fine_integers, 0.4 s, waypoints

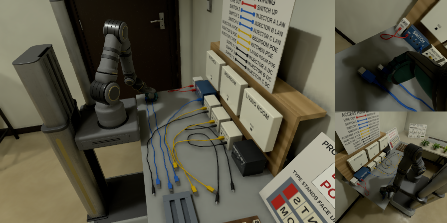R 268 285 764, 0 14 -99, 100 0 0, 11, tips 13 27 104, 20 51 105, 6 50 105. Base. Camera 226 -839 1455, 10 81 -58, 98 -17 -7
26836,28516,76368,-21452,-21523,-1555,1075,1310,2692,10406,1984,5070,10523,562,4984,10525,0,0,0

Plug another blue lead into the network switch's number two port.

26821,28561,76496,-21467,-21518,-1433,0,1366,3665,10097,1875,4613,10364,504,4432,10297,1,16,-1
